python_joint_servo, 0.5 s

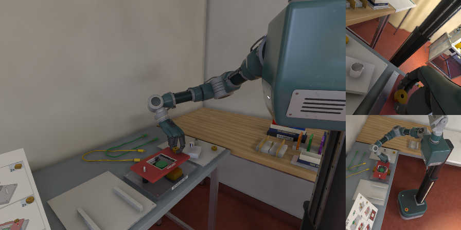R joints 46 50 -62 89 93 -102 -123, 405 -233 77, 0 -1 -100, -93 38 -1, 23, tips 15 25 124, 24 63 126, 6 64 125, -10 43 56, -22 42 51. Torso joints 854. Base. Camera 185 488 477, 29 -91 -31, -95 -30 -1
arm.servo_j([0.797, 0.872, -1.086, 1.546, 1.627, -1.787, -2.146])
arm.gripper.move(0.023)
arm.move_thumb(0.015, 0.025, 0.124)
arm.move_index(0.024, 0.063, 0.126)
arm.move_middle(0.006, 0.064, 0.125)
arm.move_ring(-0.010, 0.043, 0.056)
arm.move_little(-0.022, 0.042, 0.051)
torso.move(0.854)
base.move(0.000, 0.000, 0.000)

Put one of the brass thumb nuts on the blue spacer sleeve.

arm.servo_j([0.786, 0.913, -1.076, 1.549, 1.632, -1.790, -2.184])
arm.gripper.move(0.046)
arm.move_thumb(0.015, 0.013, 0.124)
arm.move_index(0.024, 0.078, 0.126)
arm.move_middle(0.006, 0.078, 0.125)
arm.move_ring(-0.010, 0.043, 0.059)
arm.move_little(-0.022, 0.041, 0.054)
